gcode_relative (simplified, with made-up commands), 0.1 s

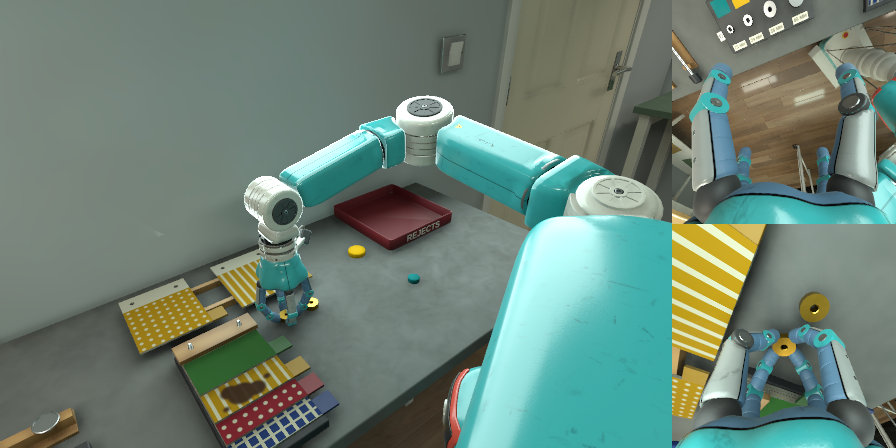R 484 -160 15, 0 1 -100, -77 63 0, 19, tips 0 -16 123, 16 0 122, 0 17 123, -16 0 123. L 429 358 320, 0 0 -100, 0 -100 0, 126, tips 0 73 123, 73 0 123, 0 -73 123, -73 0 123. Base. Camera 118 292 519, 43 -75 -50, -88 -48 -4

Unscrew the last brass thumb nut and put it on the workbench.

T1 G91 G1 X-0.1 Y-0.1 Z0.4 A0.0 B0.0 C0.0 S20.1
T1 M100 (thumb) 0.0 -3.1 1.0
T1 M100 (index) 3.2 0.0 1.1
T1 M100 (middle) -0.5 4.3 1.2
T1 M100 (ring) -3.7 0.0 1.1
